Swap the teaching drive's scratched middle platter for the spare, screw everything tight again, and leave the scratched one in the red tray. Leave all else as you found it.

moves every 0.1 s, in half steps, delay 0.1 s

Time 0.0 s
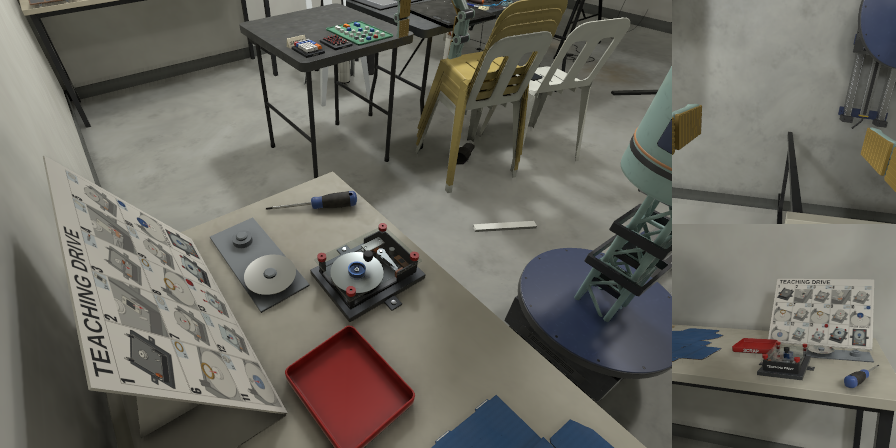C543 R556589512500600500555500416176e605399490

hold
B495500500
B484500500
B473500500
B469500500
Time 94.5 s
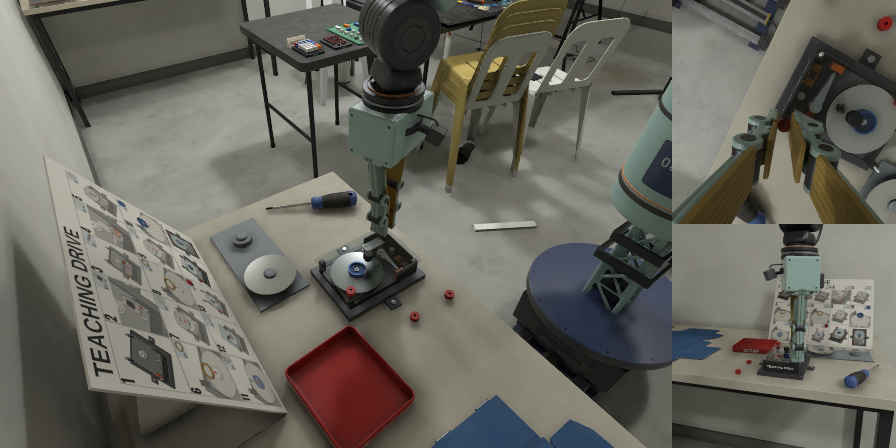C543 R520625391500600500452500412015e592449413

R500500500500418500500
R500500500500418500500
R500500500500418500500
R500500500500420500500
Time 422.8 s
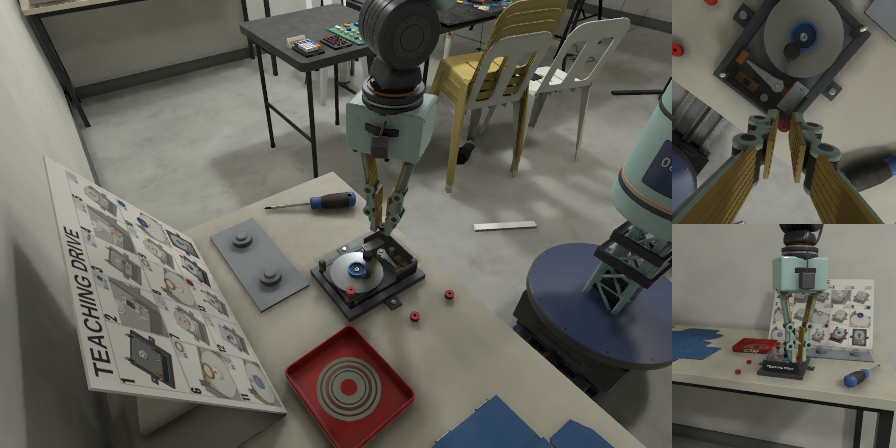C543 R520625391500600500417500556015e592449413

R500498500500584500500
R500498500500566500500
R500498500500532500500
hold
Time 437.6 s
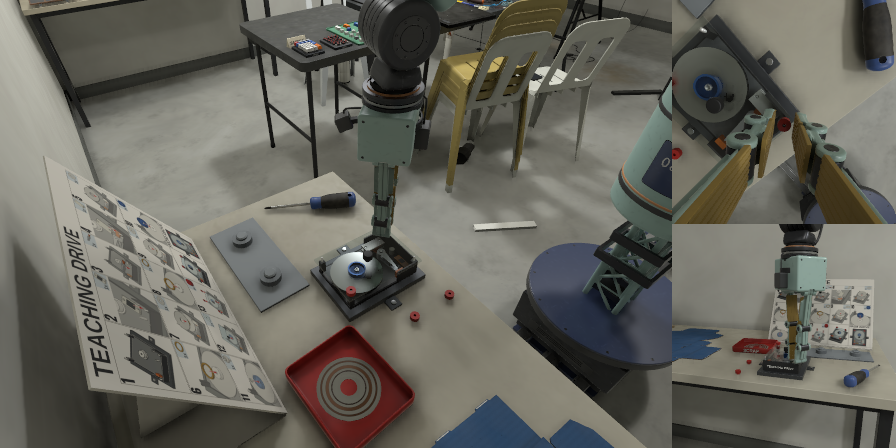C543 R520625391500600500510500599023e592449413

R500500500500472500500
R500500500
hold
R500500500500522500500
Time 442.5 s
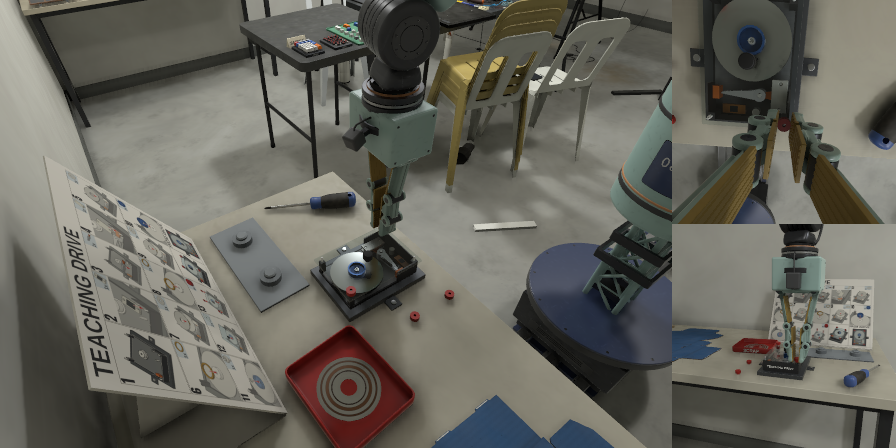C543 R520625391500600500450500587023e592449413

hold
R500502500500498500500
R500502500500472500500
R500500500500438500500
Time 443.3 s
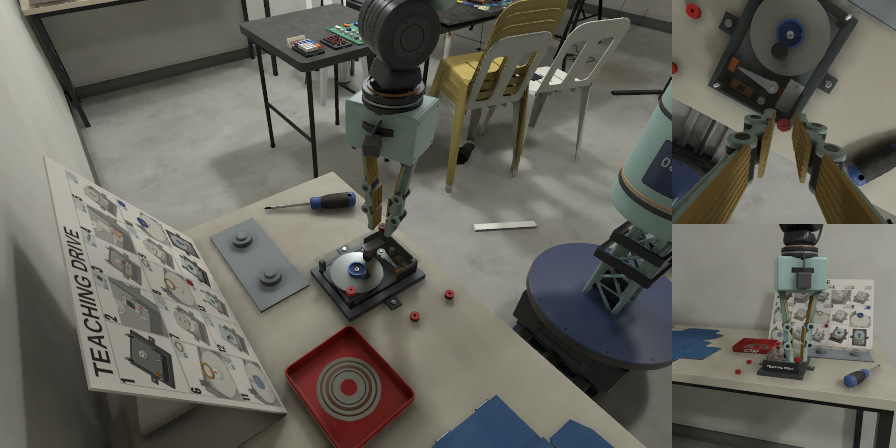C543 R520625391500600500410500543023e592449413

R500500500500418500500
R500500500500418500500
R500500500500418500500
R500500500500418500500
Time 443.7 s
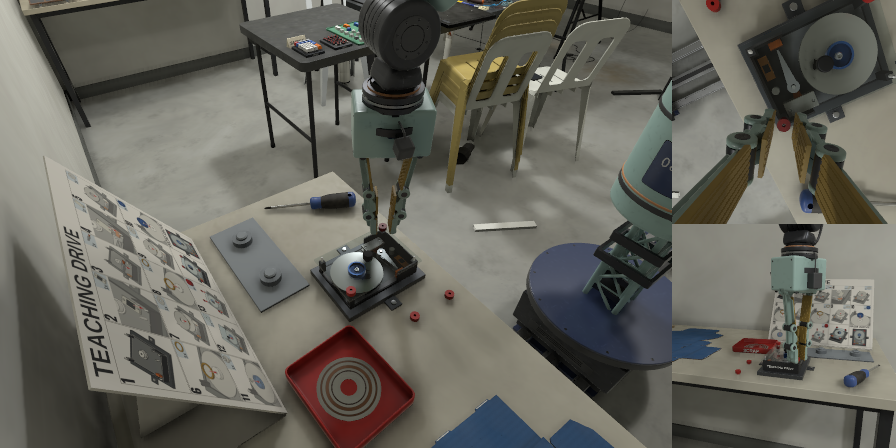C543 R520625391500600500402500483023e592449413

R500500500500416500500
R500500500500416500500
R500500500500416500500
R500500500500416500500
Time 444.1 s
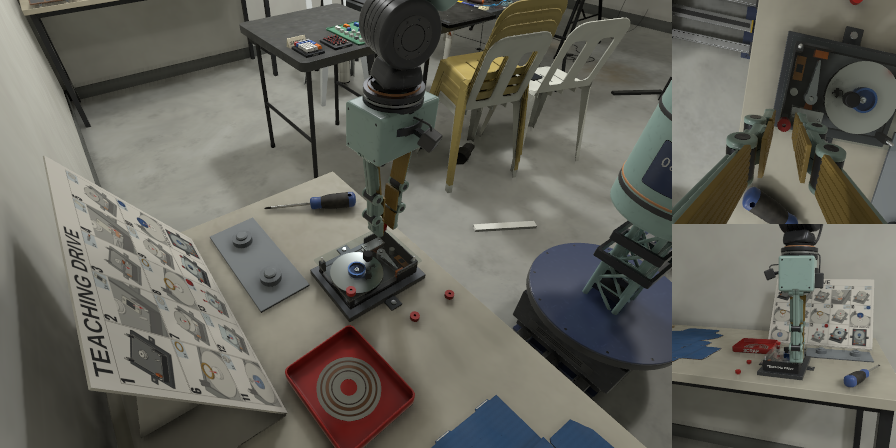C543 R520625391500600500430500429023e592449413

R500500500500416500500
R500500500500416500500
R500500500500418500500
R500500500500418500500
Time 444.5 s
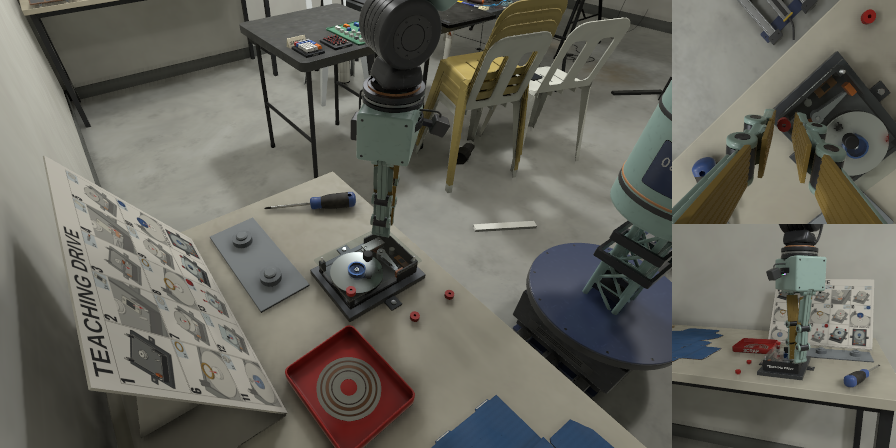C543 R520625391500600500485500401023e592449413

R500500500500418500500
R500500500500418500500
R500500500500418500500
R500500500502416500500
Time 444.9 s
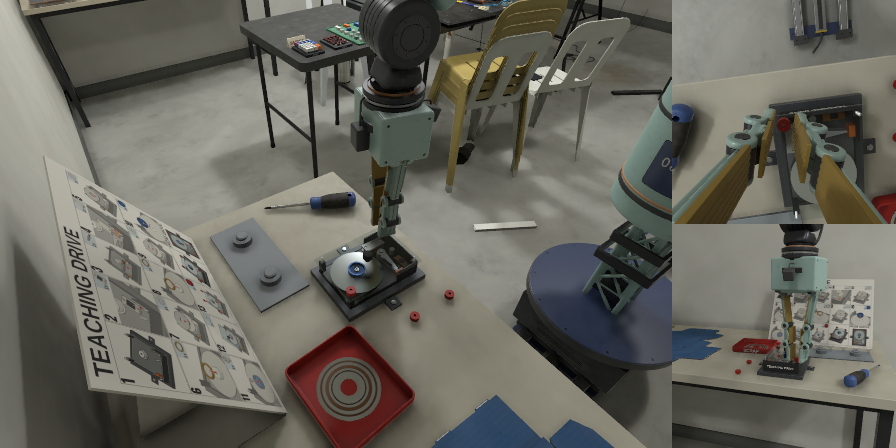C543 R520625391500600499551500414023e592449413

R500500500502416500500
R500500498500416500500
R500500500500416500500
R500500500500416500500
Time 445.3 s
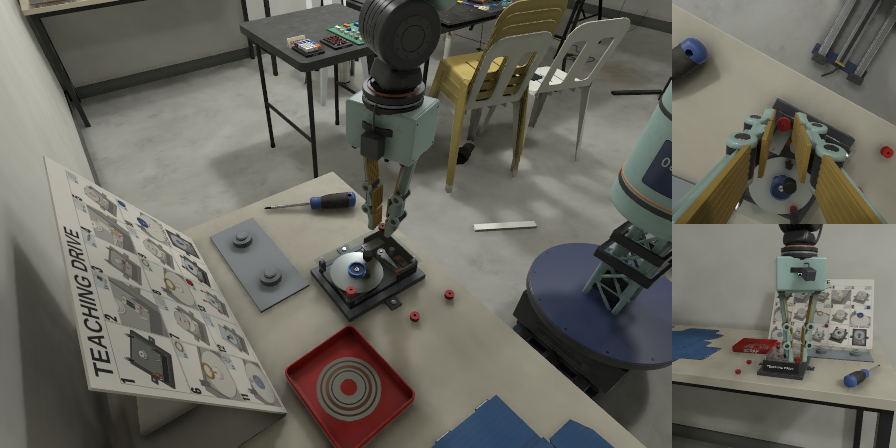C543 R520625391500600500592500461023e592449413

R500500500500418500485
R500500500500438500500
R500500500500472500500
R500500500500494500500
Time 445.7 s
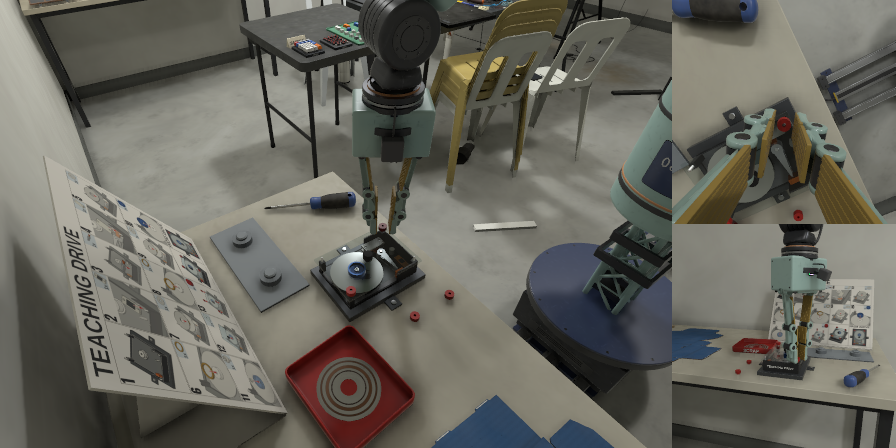C543 R520625390500600500600500503019e592449413

hold
hold
hold
R500500500500522500500
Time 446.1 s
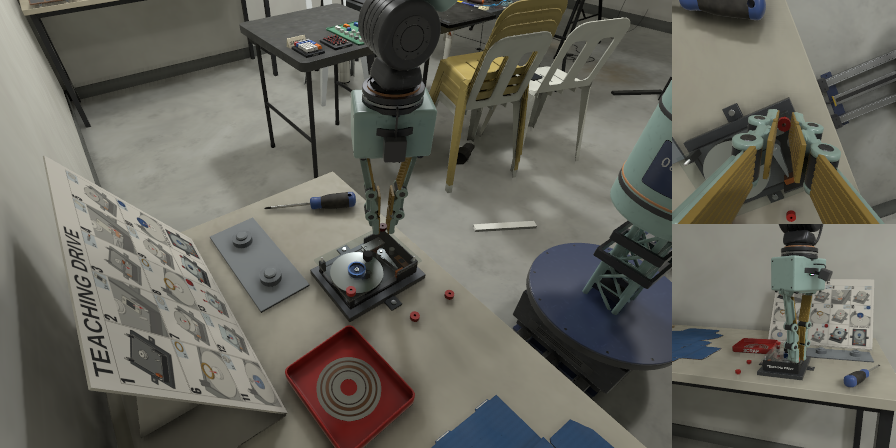C543 R520625390500600500600500503015e592449413

R500500500500556500500
R500500500500578500500
R500500500500584500500
R500500500500584500500
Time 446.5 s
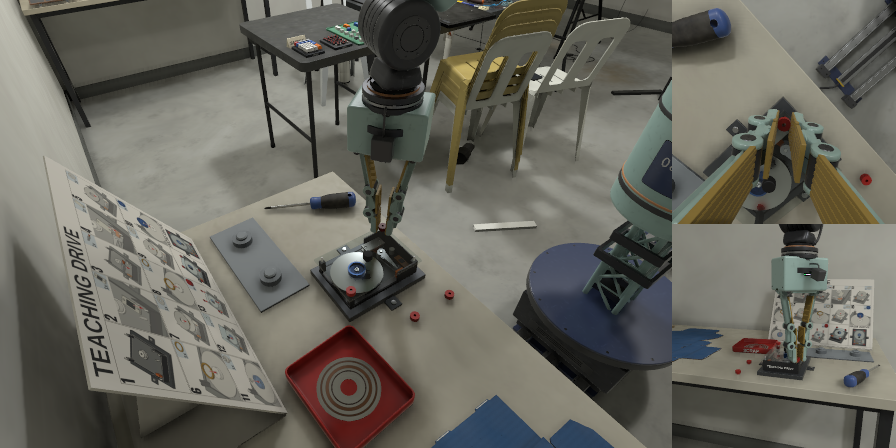C543 R520625390500600500589500455015e592449413

R502500500500584500500
R502500500500584500500
R502500500500584500500
R502500500500584500500
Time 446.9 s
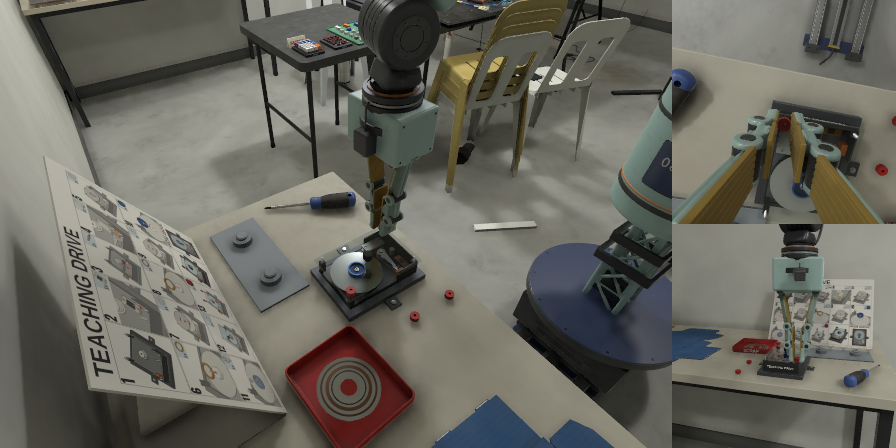C543 R520625391500600500539500408015e592449413

R502500500500582500500
R502500500500580500500
R502500500500582500500
R502500500500584500500
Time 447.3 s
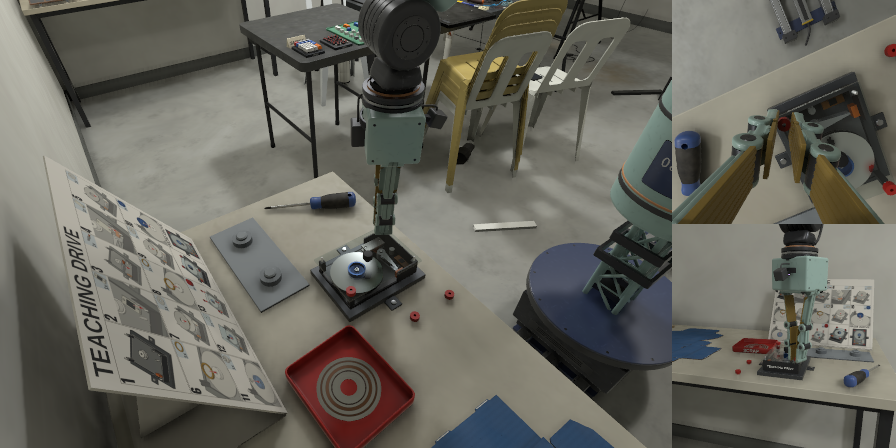C543 R520625391500600500487500401015e592449413

R502500500500584500500
R502500500500584500500
R502500500500584500500
R502500500500584500500
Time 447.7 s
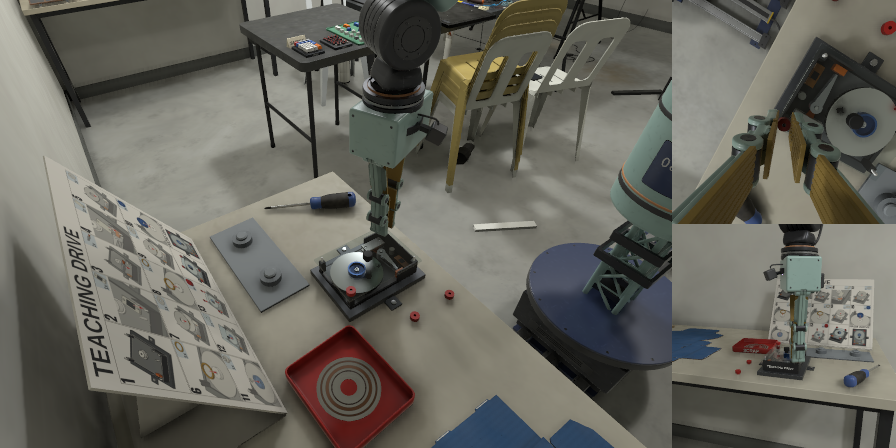C543 R520625391500600500431500427015e592449413

R502500500498584500500
R500500500498584500500
R500498500500582500500
R500498498500582500500
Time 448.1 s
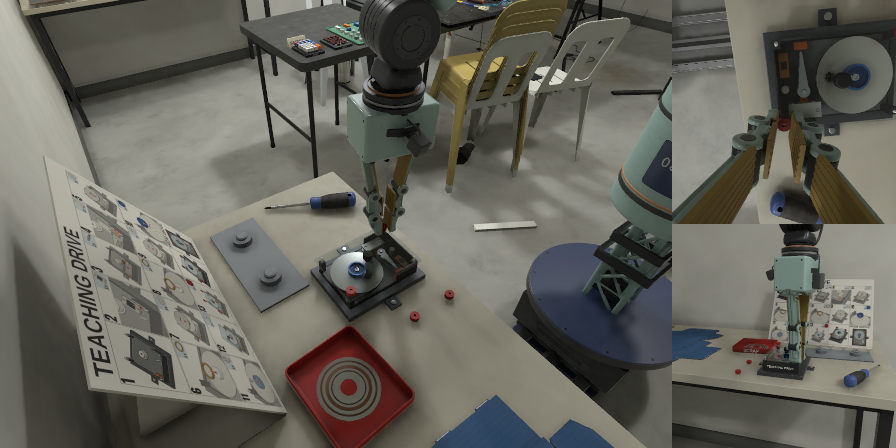C543 R520625391500600500402500481015e592449413

R500498498500582500500
R500498500498584500500
R500498500500584500500
R500498500500584500500
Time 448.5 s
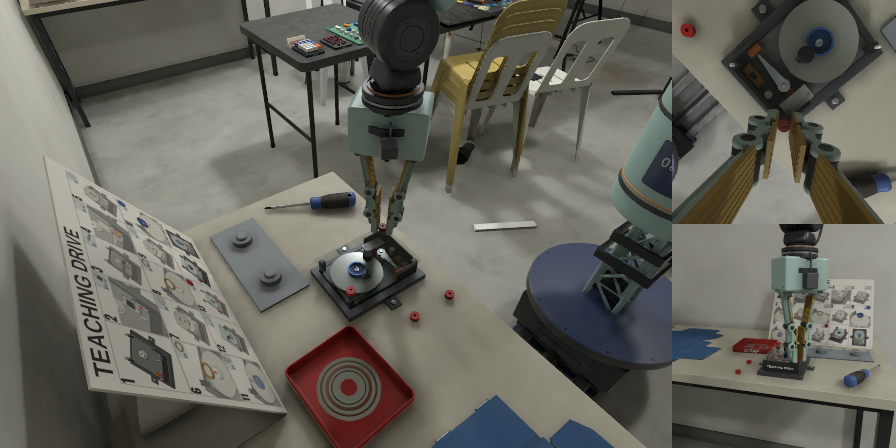C543 R520625391500600500409500540015e592449413

R500498500500586500500
R502500500500586500500
R500500500500570502500
R500500500500536500500
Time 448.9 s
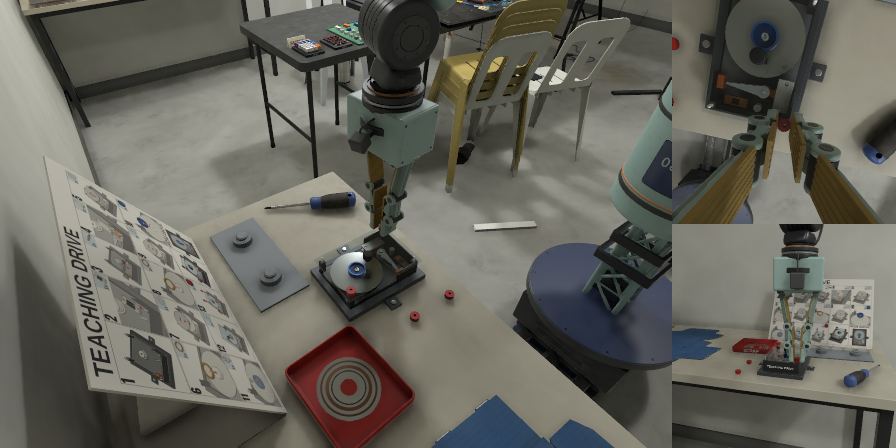C543 R520625391499600500449499586015e592449413

R500500500500512498513
hold
hold
hold
